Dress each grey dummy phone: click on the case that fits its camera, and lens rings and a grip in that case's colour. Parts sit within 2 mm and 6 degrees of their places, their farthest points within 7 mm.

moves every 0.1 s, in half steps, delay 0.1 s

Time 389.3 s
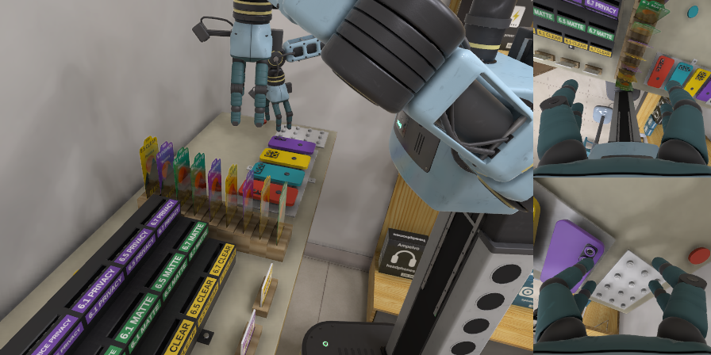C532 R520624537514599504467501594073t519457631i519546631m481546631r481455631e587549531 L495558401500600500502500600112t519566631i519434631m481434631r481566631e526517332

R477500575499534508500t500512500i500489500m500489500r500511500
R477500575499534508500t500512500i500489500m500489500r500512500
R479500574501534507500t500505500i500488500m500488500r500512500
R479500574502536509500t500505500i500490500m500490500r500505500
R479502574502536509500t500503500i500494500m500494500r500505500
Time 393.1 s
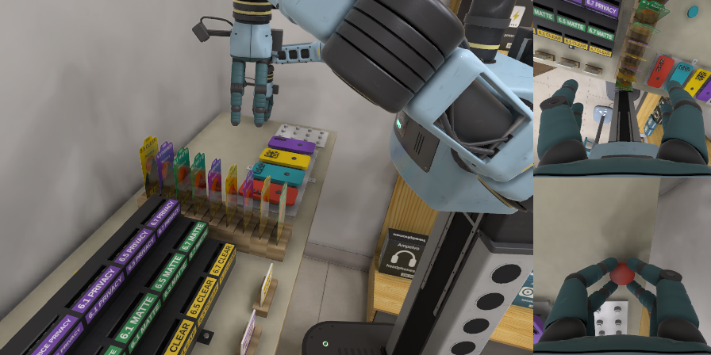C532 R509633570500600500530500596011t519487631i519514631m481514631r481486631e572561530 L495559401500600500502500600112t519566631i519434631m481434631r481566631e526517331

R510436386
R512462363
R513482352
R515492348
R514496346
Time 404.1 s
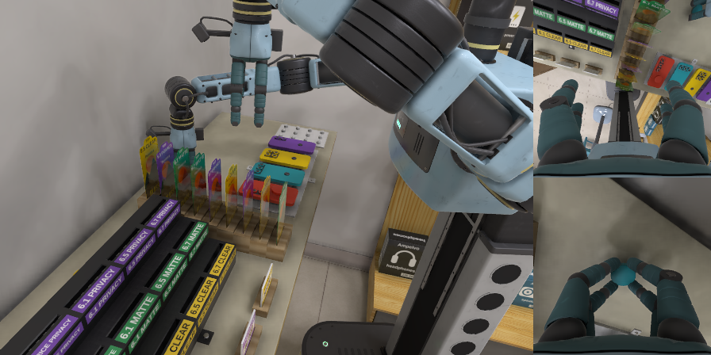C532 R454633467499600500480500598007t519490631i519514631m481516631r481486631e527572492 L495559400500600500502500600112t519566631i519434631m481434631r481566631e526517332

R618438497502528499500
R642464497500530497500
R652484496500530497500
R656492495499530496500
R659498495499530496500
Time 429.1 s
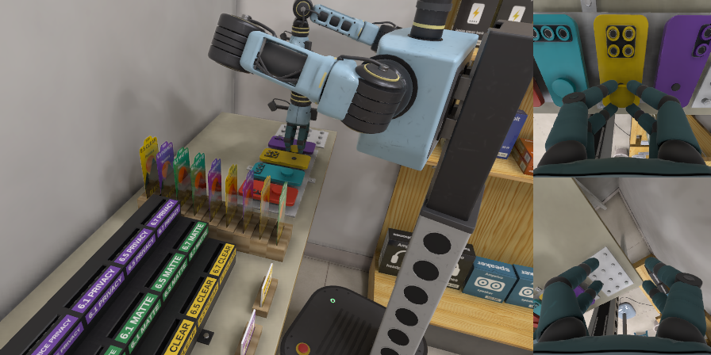C532 R536596577500600500577500564059t518462631i519538631m481538631r481463631e609560562 L531624489500600500530500595011t519513631i519487631m481486631r481513631e489541431

L499530496
L499526496
L499520498502500501500
L501514498
hold
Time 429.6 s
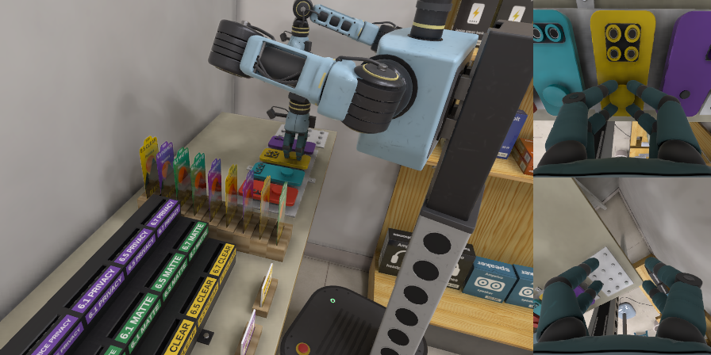C532 R536596577500600500577500564059t518462631i519538631m481538631r481463631e609560562 L531629489500600500530500595010t518513630i519487630m481486631r481513631e489544432

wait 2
L499502498t500497500i501505499m501506498r501494498
Lt500499500i500502500m500502500r500498500
L499500498t500501500i500499500m500499500r500501500
L499498498t500503500i500497500m500497500r500503500
L499492498t500505500i500495500m500495500r500505500
L499484498t500508500i500492500m500493500r500508500
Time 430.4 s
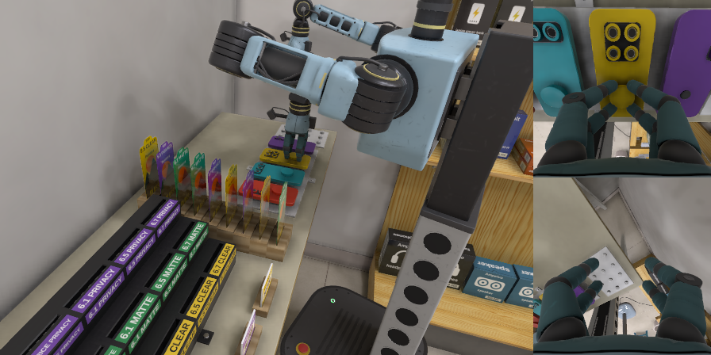C532 R537596577500600500577500564059t518462631i519538631m481538631r481463631e609560562 L531630489500600500530500595012t519514630i519486631m481485631r481515631e489544432

L498478499t500508500i500492500m500492500r500508500
L499476502t500504500i500495500m500496500r500505500
Li500498500m500499500r500501500
L500490500
hold
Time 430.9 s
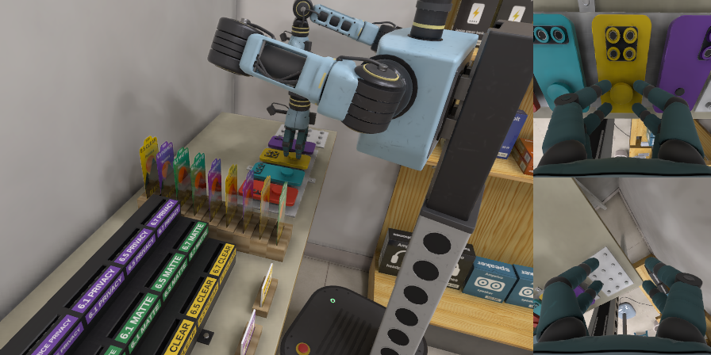C532 R536596577500600500577500564059t518462631i519538631m481538631r481463631e609560562 L530626489500600500530500595028t519522631i519478631m481478631r481523631e488543432

hold
hold
L496498505
L494498515
L489500524
L488502526
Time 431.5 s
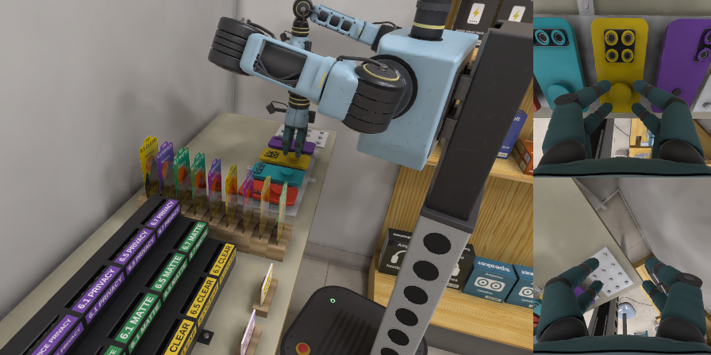C532 R536596577500600500577500564059t518462631i519538631m481538631r481463631e609560562 L530626490500600500530500595028t519522631i519478631m481478631r481522631e489543432

L489504522
L493508517
L498516508
L499522502
L500524500
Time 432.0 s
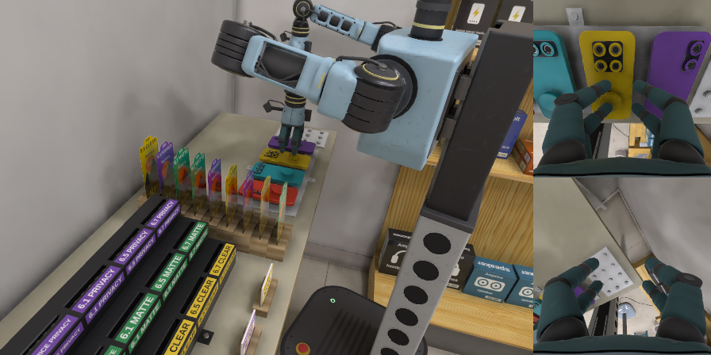C532 R536596577500600500577500564059t518462631i519538631m481538631r481463631e609560562 L528627495500600500530500595028t519522631i519478631m481478631r481522631e490544434

L500528500
L500526500
L500520500
L500504500m500500503
L500490500m500500504
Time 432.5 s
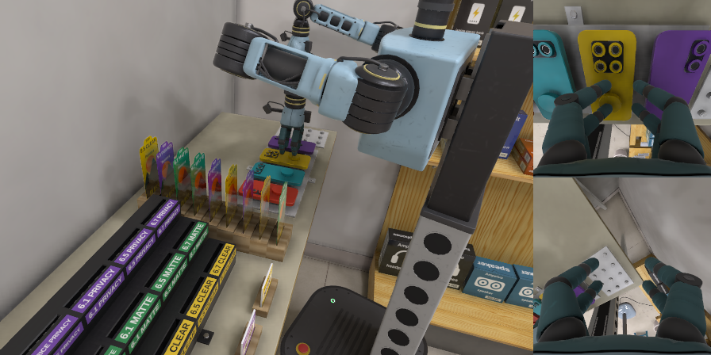C532 R537596577500600500577500564059t518462631i519538631m481538631r481463631e609560562 L528628494500600498530502595028t519522631i519478631m481478629r481522631e490545435

L500486500
Lm500501503
hold
Lm500501499
hold
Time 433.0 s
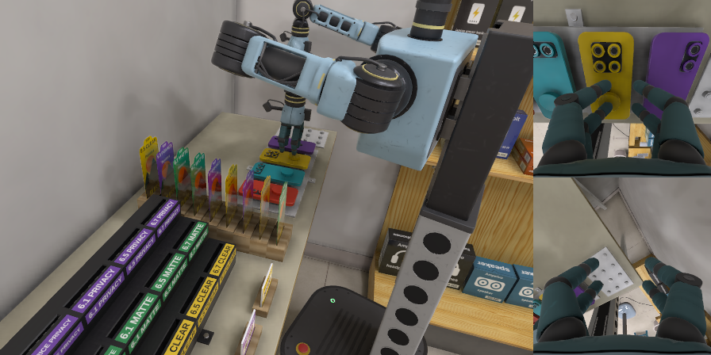C532 R536596577500600500577500564059t518462631i519538631m481538631r481463631e609560562 L528626495500600500530500595028t519522631i519478631m481478633r481522631e490544434

Lm500500498
L501496498t500503500i500497500m500496499r500503500
L499478496
L495454490
L479430473e486458463
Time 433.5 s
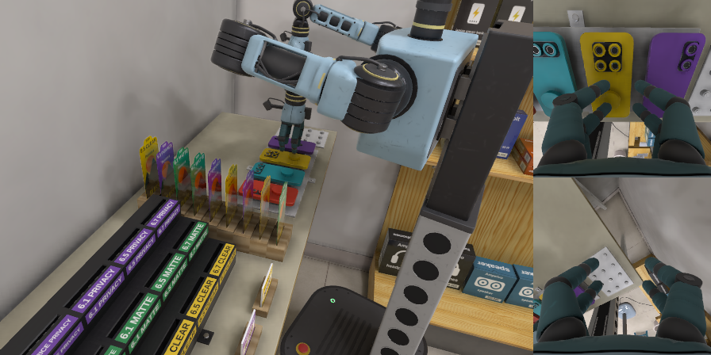C532 R536596577500600500577500564059t518462631i519538631m481538631r481463631e609560562 L528625495500600500530500595032t519524631i519476631m481476631r481524631e490544434

L460414453
L443408431
L431408417
L421412408
L418418403
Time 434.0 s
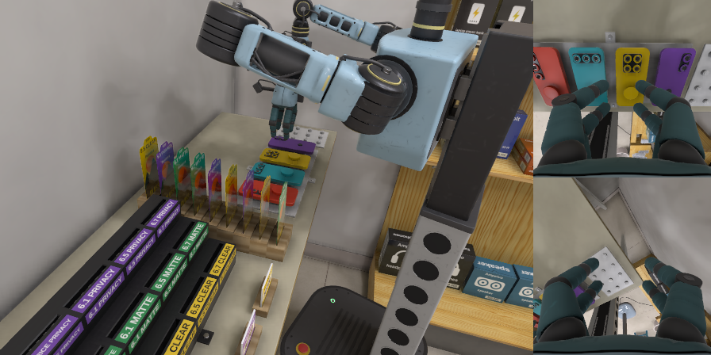C532 R536596577500600500577500564059t518462631i519538631m481538631r481463631e609561562 L518608484500600501530499595034t519525631i519475631m481475631r481525631e485535420

L415422400498500499500
L415424398
L411428397
L410432394e511500372
L408438394e517508378
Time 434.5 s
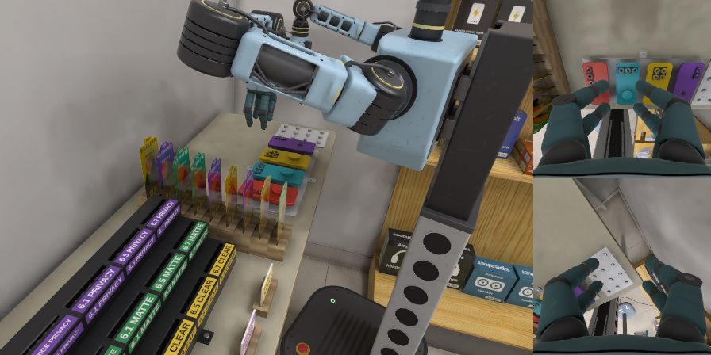C532 R536596577500600500577500564059t518462631i519538631m481538631r481463631e609561562 L501593465500600501530499595034t519525631i519475631m481475631r481525631e481531393

L409442392498500499500e524514384
L407448389e527524393
L405454389e531526403
L404462386496500499500e532530413
L402468386e533532422
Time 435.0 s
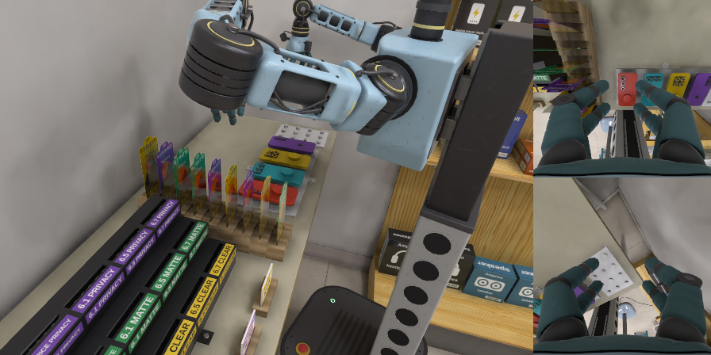C532 R536596577500600500577500564059t518462631i519538631m481538631r481463631e609561562 L482582444501600501530498595034t519525631i519475631m481475631r481525631e486534369

L400476385e532532432
L400482385
L401488383
L401496383
L401504383
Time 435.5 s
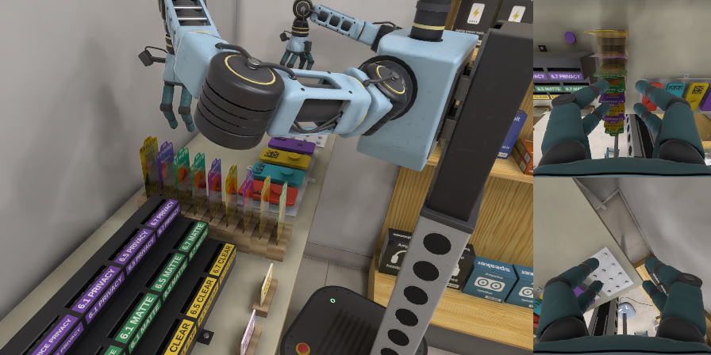C532 R536596577500600500577500564059t518462631i519538631m481538631r481463631e609561562 L465578425501600501530499595034t519525631i519475631m481475631r481525631e492541355

L401516383
L404534386
L409552392
L418576403
L429596415498500501500
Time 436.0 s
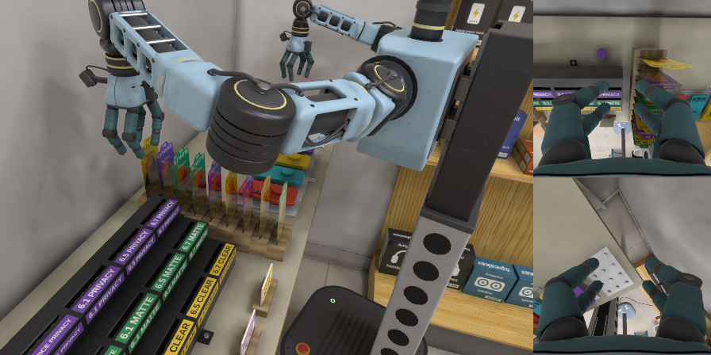C532 R536596577500600500577500564059t518462631i519538631m481538631r481463631e609561562 L445582403502600501530499595034t519525631i519475631m481475631r481525631e496546350

L443618431
L457632448
L473642465
L486648477
L493648488e490512512
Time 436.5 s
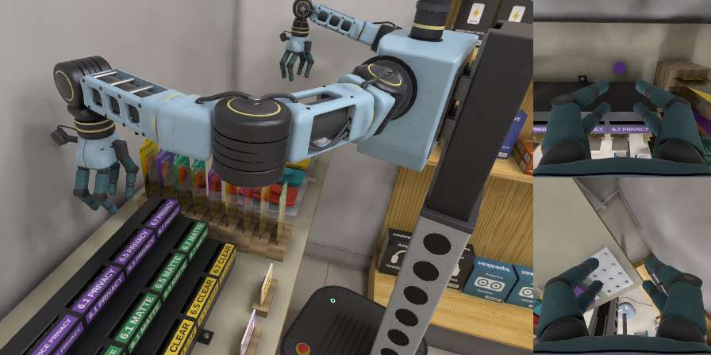C532 R536596577500600500577500564059t518462631i519538631m481538631r481463631e609561562 L434604390503600500530499595034t519525631i519475631m481475631r481525631e497550348

L500642494e485510516
Re498496501 L503622497e484508518
L503598497
L503562497
hold
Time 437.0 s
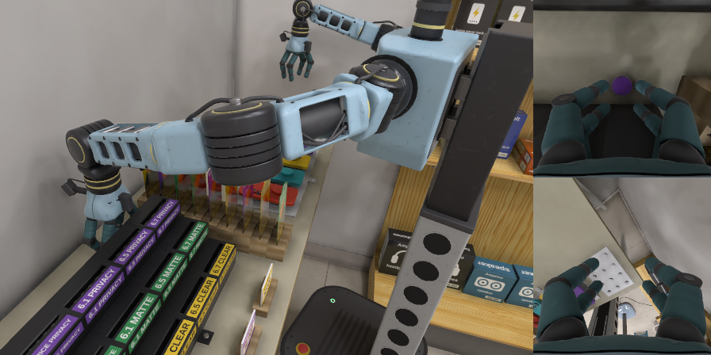C532 R536596577500600500577500564059t518462631i519538631m481538631r481463631e609560562 L433632389502600499530500595034t519525631i519475631m481475631r481525631e494553351

hold
hold
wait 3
L502498501
L504498501
hold
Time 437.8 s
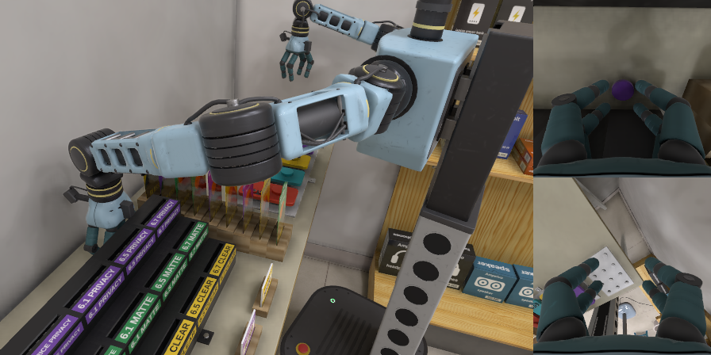C532 R536596577500600500577500564059t518462631i519538631m481538631r481463631e609560562 L433634388502600500530500595034t519525631i519475631m481475631r481525631e494553352

L504498501
hold
L502498501
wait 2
L502504501
L502512501
L502520501
L502522501
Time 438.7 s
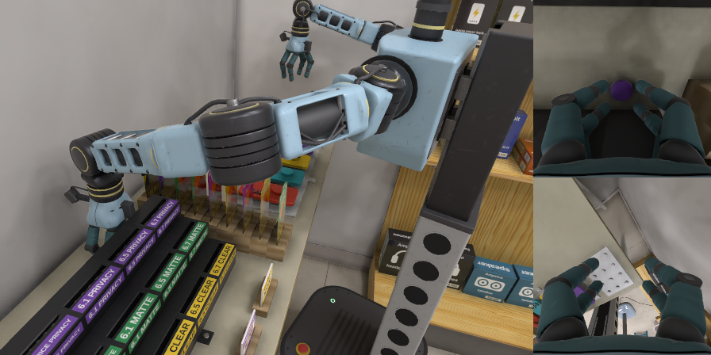C532 R536596577500600500577500564059t518462631i519538631m481538631r481463631e609560562 L433635389501600500530500596034t519525631i519475631m481475631r481525631e494553352

L502520501
hold
L502506499
hold
hold
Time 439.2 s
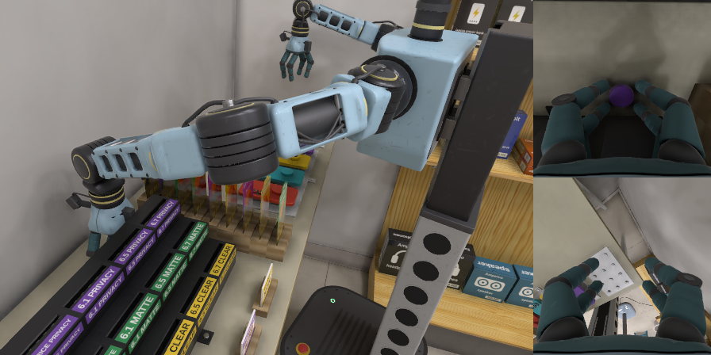C532 R536596577500600500577500564059t518462631i519538631m481538631r481463631e609560562 L433639389502600499530500595034t519525631i519475631m481475631r481525631e493554353

hold
Lt500496500i500504500m500505500r500495500
hold
Li500504500m500505500r500495500
Lt500496500i500504500m500505500r500495500
Lt500496500i500504500m500505500r500495500
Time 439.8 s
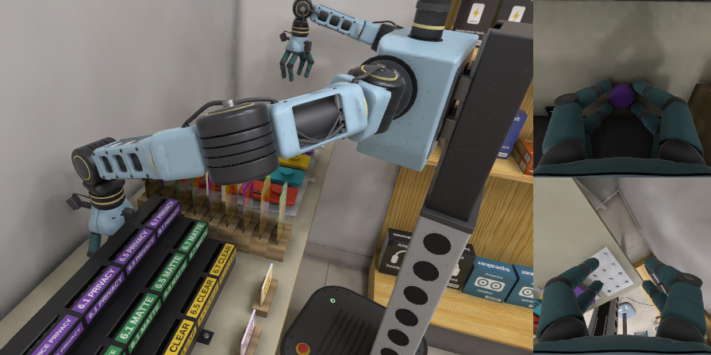C532 R536596577500600500577500564059t518462631i519538631m481538631r481463631e609560562 L433639389502600500530500595027t519521631i519478631m481479631r481521631e493554353

Li500504500m500505500r500495500
Lt500496500i500504500m500505500r500495500
Lt500496500i500504500m500505500r500495500
Li500504500m500505500r500495500
Lt500501500i500501500m500501499r500498499
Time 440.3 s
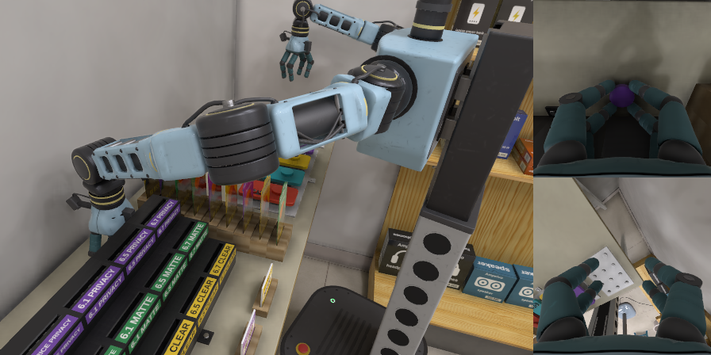C532 R536596577500600500577500564059t518462631i519538631m481538631r481463631e609560562 L433639389501600500530500595017t519516631i519483631m481485631r481515631e493554353

Lt500498499i500505498m500506497r500494497
Lt500496498i500508497m500509496r500491496
Lm500508497r500492497
Lt500495499
hold
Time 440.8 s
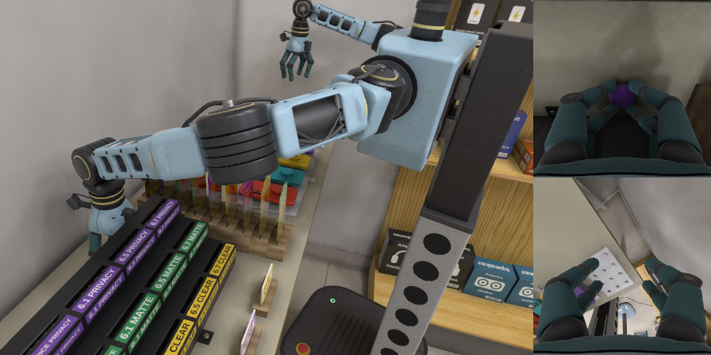C532 R536596577500600500577500564059t518462631i519538631m481538631r481463631e609560562 L433639389502600500530500595014t519515630i519485630m481487630r481513631e493554353

hold
L502478501
L502452501
L502416501
L502390499
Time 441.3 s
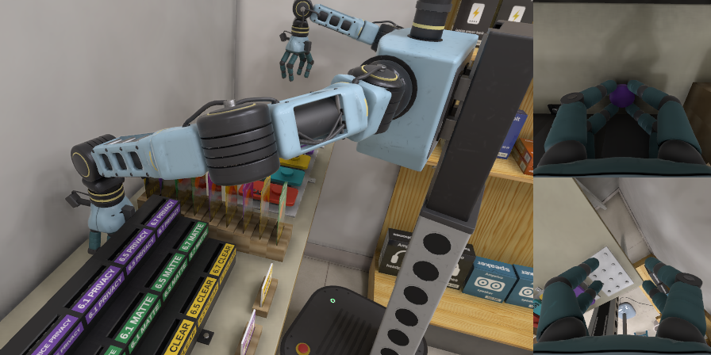C532 R536596577500600500577500564059t518462631i519538631m481538631r481463631e609560562 L433636389501600500530500596013t519514631i519485630m481487630r481513631e494553352

L502368499
L504358501
L508354507
L514352515
L526356526
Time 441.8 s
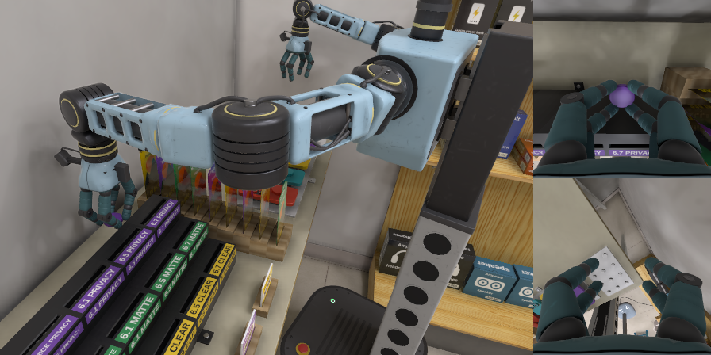C532 R536596577500600500577500564059t518462631i519538631m481538631r481463631e609560562 L433612389501600500530500596013t519514631i519485630m481487630r481513631e497551348

L538362540
L554378558
L568394574e489470517
L580416588
L588436599
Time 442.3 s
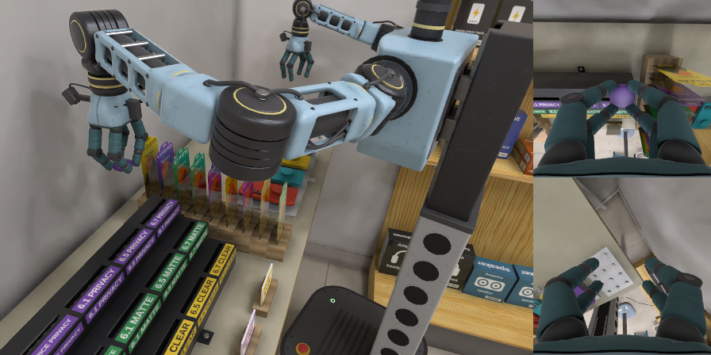C532 R536596577500600500577500564059t518462631i519538631m481538631r481463631e609560562 L440586398501600500530500596013t519514631i519485630m481487630r481513631e497547349

L594460605
L599476610
L601490611
L602500613e472470544
L602506613e470466552
